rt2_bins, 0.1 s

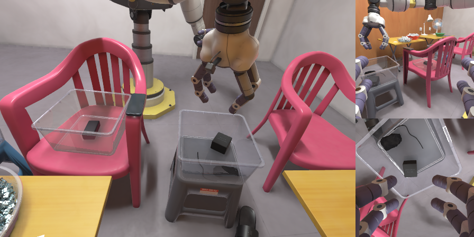R 896 -340 572, -2 28 -96, -99 -15 -2, 77, tips 29 -51 234, 29 52 235, -29 52 235, -29 -51 234. L 563 116 623, 6 -100 -7, -100 -6 0, 202, tips 29 117 235, 29 -117 234, -29 -117 234, -29 117 234. Camera 1132 -853 869, -51 61 -60, 73 68 8

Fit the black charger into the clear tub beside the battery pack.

0 129 129 110 128 128 128 157 128 128 128 128 128 128 128 128 128 128 128 128 128 128 128 128 128 128 0 128 128 128 128 128 128 128 128 128 128 128 128
